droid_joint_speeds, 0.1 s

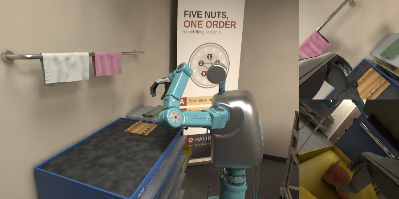R joints 38 30 -31 81 95 -73 -81, 480 -125 678, -2 38 -92, -4 92 38, 52, tips 15 13 124, 21 80 125, 4 80 125. L joints 112 57 -32 128 80 -115 55, 438 273 1177, 30 0 -95, -95 3 -30, 36, tips 15 -21 124, 21 -72 125, 4 -72 125. Torso joints 185. Base. Camera -27 1288 1439, 44 -86 -24, -89 -46 -1

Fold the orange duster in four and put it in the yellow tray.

[0.06, 0.15, 0.04, 0.34, -0.03, -0.06, 0.34, 0.45, 0.000, 0.000, 0.000, 0.000, 0.000, 0.000, 0.000, 0.000, 0.000, 0.01, 0.00, 0.00, 0.00, 0.00, -0.01, 0.00, 0.62, 0.000, 0.000, 0.000, 0.000, 0.000, 0.000, 0.000, 0.000, 0.000, 0.000, 0.000, 0.000, 0.00]
